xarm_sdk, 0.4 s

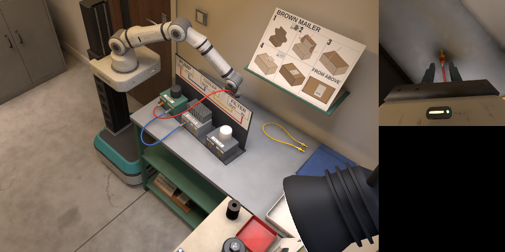R 635 257 69, -24 19 -95, 64 77 -1, 34. Base. Camera 1383 -903 1374, -44 50 -75, 73 68 2
arm.set_servo_cartesian([635.4, 257.4, 68.9, -179.6, -18.1, 139.8])
arm.set_gripper_position(266)
base.move(0.0, 0.0, 0.0)

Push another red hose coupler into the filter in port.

arm.set_servo_cartesian([633.5, 260.1, 57.0, -179.6, -18.0, 139.8])
base.move(0.1, 0.0, 0.0)
